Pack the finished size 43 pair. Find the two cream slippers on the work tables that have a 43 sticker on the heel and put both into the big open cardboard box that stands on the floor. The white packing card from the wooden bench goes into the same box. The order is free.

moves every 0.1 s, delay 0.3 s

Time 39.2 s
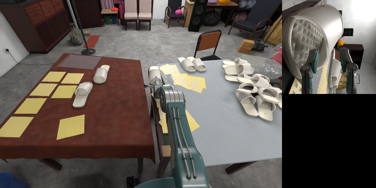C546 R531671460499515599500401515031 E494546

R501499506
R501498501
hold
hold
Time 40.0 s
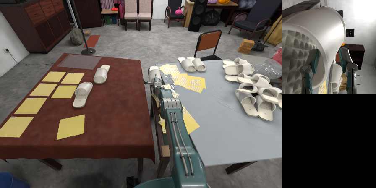C546 R532671468500516599500401516031 E494546

hold
hold
hold
hold
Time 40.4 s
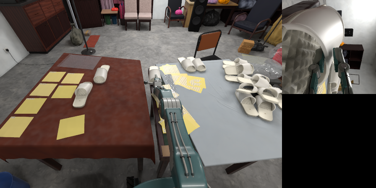C546 R532671468500515599499401515012 E494546

R500490498
R500478496
R500465494497500501500
R501459492
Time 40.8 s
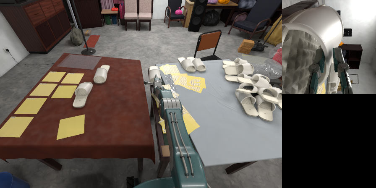C546 R532671468500514599499401514011 E494546

R501454486498500500500
R501452478498500500500
R501451468
R502455460499500500500
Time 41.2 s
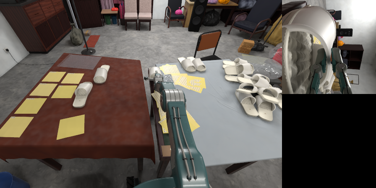C546 R532659466499516599500401516007 E494546

R502457455
R502458454502500500500
R501458454504500500500
R501458454505499500500
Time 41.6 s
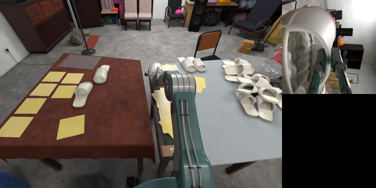C546 R532638451499519598500402519007 E494546

R501458454506499500500
R502458454506500500500
R502458454507500500500
R502459455508500500500
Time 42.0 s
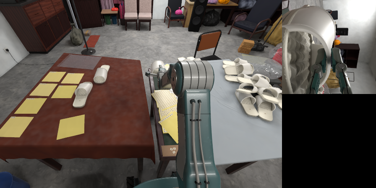C546 R532621431499514599499401514007 E494546

R502464462508499501500
R501471471506499501500
R501483484504500500500
hold
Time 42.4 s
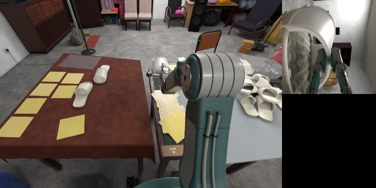C546 R532605412499505600500400505007 E494546

R501497500
hold
hold
hold
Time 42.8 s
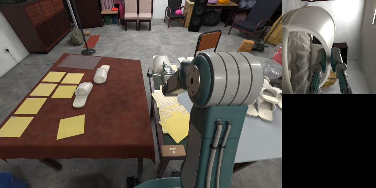C546 R532599406498501600500400501007 E494546

B498498500
B494493500
B488485500
B482477500
B475469499
B470463499
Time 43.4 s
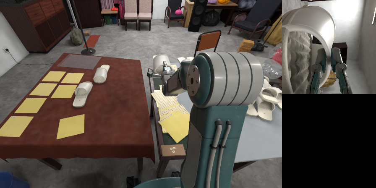C546 R533599406498501600500400501007 E494546

B465458500
B462454500
B459451499
B457449499
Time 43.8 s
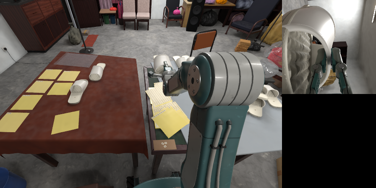C546 R534599406498501600500400501007 E494546

R500498499501500500500 B456448500
B456447500
B457448499
B459451499
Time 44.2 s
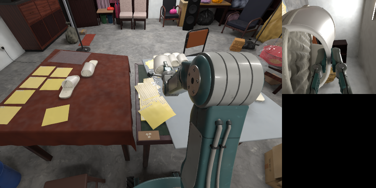C546 R533599406498501600500400501007 E494546

B462455500
B466459500
B471465499
B477471499
